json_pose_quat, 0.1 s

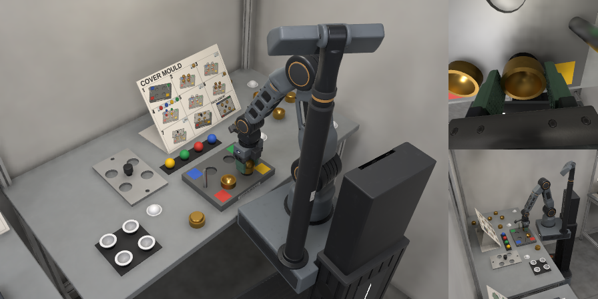R 326 54 947, 1 0 -100, 18 -98 0, 54. Base. Camera -555 730 1967, 63 -42 -65, -54 -84 1
{"arm": {"position": [0.326, 0.054, 0.947], "rotation": [0.001, -0.996, -0.090, -0.006], "gripper": 0.054}, "base": [0.000, 0.000, 0.000]}

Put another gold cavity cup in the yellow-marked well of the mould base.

{"arm": {"position": [0.326, 0.054, 0.935], "gripper": 0.044}, "base": [0.000, 0.000, 0.001]}
